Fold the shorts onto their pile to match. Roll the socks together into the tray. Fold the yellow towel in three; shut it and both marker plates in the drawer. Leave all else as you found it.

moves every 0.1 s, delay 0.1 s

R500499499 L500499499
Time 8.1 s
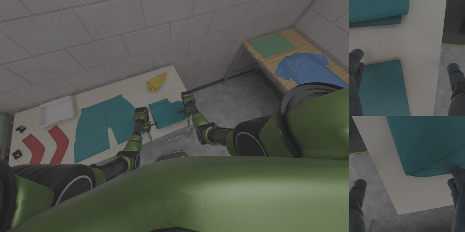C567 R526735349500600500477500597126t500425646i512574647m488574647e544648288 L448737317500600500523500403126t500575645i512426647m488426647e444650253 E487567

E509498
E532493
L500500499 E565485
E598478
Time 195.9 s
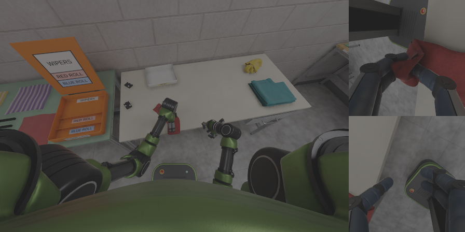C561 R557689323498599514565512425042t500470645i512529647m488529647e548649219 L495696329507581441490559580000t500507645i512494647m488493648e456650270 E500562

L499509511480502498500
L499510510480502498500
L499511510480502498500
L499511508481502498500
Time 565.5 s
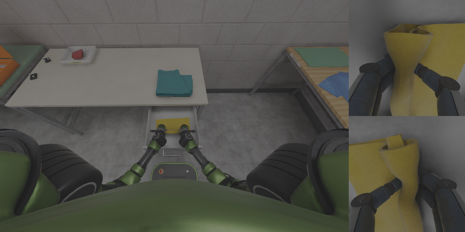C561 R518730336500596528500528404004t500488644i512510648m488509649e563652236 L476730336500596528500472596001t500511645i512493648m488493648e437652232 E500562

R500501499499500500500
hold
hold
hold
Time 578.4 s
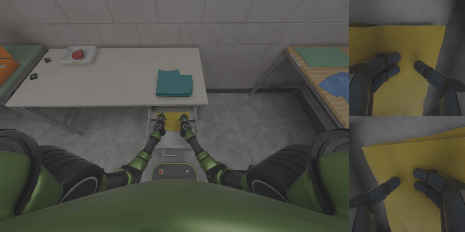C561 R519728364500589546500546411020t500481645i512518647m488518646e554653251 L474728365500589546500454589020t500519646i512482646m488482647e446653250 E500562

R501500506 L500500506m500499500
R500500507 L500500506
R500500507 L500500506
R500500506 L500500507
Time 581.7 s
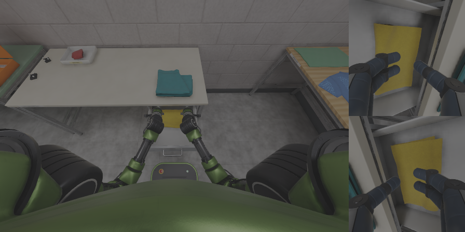C561 R522684353503589545494545411020t500481645i512519647m488518646e561653238 L472684353497590544494456589021t500519646i512481647m488482647e440652234 E500562

R504468490498504500500 L496468491499496500500
R503469492499504500500 L497469492499496500500
R503470493499503500500 L497470493499497500500
R503471494499503500500 L497471494499497500500
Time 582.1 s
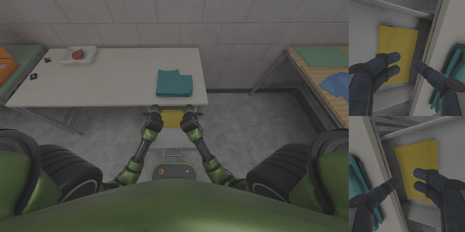C561 R523673350505590543490543411020t500481645i512519647m488518646e561653238 L470673350495590543490457589021t500519646i512481647m488482647e440653234 E500562

R503476494499503500500 L497475495499497501500
R502485496 L498484497
hold
R500498499
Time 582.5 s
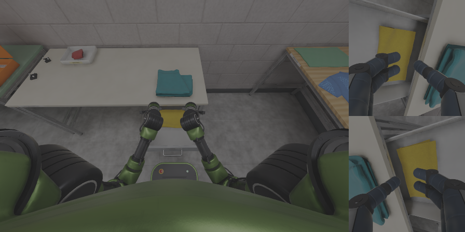C561 R524667349506590542488543410020t500481645i512519647m488518646e560653240 L469667349494590542488457590021t500519646i512481647m488482647e440653236 E500562

hold
hold
R500498499 L500498499
R500493499e500493500 L500493499e500493500
R500484499e500484500 L500484499e500484500
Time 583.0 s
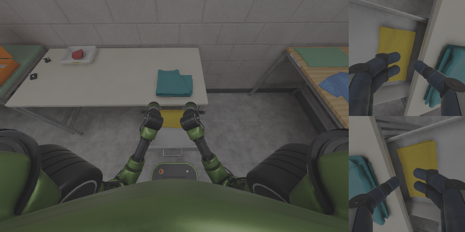C561 R524666349506590542488543410020t500481645i512519647m488518646e560653240 L469666349493590542488457590021t500519646i512481647m488482647e440653236 E500562

R500475499e500477501 L500475499e501477501
R500469499e499475502 L500469499e501475502
R500470499e499475502 L500470499e501475502
R500472499e499475501 L500472499e501475501
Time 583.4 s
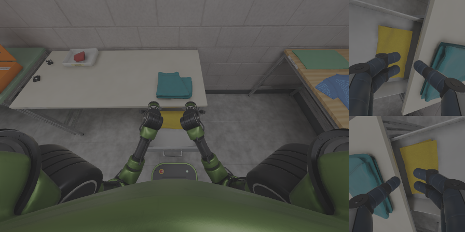C561 R524665349506590542488543410020t500481645i512519647m488518646e560653240 L469665349493590542488457590021t500519646i512481647m488482647e441653237 E500562

R500476499e500475500 L500476499e500475500
R500481499e501475498 L500481499e499475498
hold
hold
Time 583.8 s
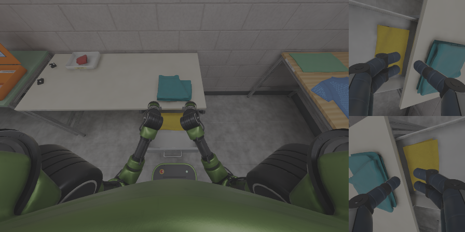C561 R524666349506590542487543410020t500481645i512519647m488518646e560653240 L469666349494590542488457590021t500519646i512481647m488482647e440653236 E500562

hold
R500499499
hold
hold
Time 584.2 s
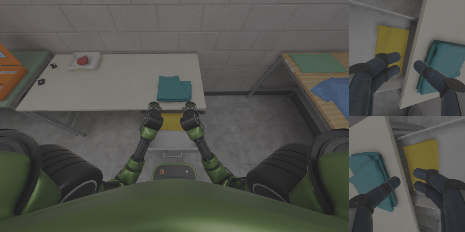C561 R524667349506590542488543410020t500481645i512519647m488518646e560653240 L469667349493590542488457590021t500519646i512481647m488482647e440653236 E500562

B500501500
B500506500
B500513500
B500522500
L497500499500500499500 B500530500
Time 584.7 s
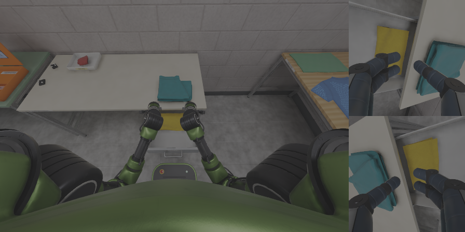C561 R523667349506591542487543410020t500481645i512519647m488518646e557653240 L469666349493590542488457590021t500519646i512481647m488482647e437653236 E500562

B500538500
B501545500
B501551500
B500556500
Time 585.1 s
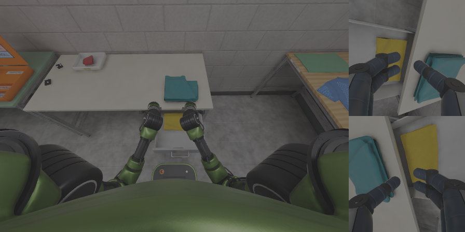C561 R524667349506590542488543410020t500481645i512519647m488518646e556653240 L469667349494590542487457590021t500519646i512481647m488482647e437653236 E500562

B500561500
B500565500
B500567500
B500569500
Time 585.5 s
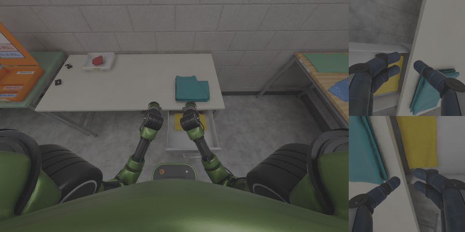C561 R524667349506590542487543410020t500481645i512519647m488518646e556653240 L469667349494590542487457590021t500519646i512481647m488482647e436653236 E500562

B501570501
B501569501
B501567500
B500565500
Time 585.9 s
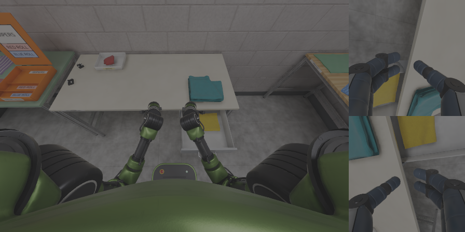C561 R524667349506590542488543410020t500481645i512519647m488518646e557653240 L470667349494591542487458590021t500519646i512481647m488482647e437653236 E500562

B500561500
B500557500
B501551500
B500545500
